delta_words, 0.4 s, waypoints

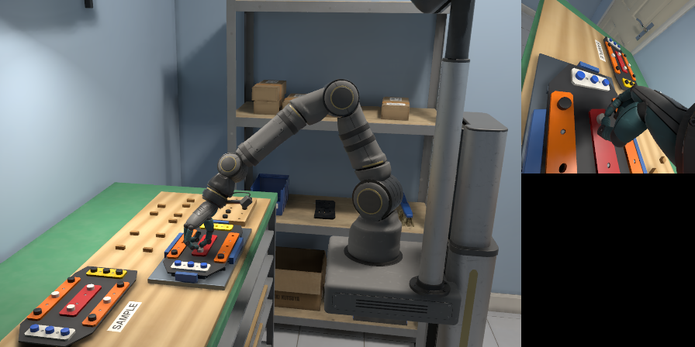R -146 560 1182, -1 100 0, -82 -1 -58, 0, tips 14 32 90, 16 46 91, 5 36 62. Base. Camera 608, 0 30 96, 100 -1 0

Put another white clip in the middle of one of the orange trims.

R right 5 up 21 away 149 tipaway 0 open 10t500492501i498510501m500500500 B500500500
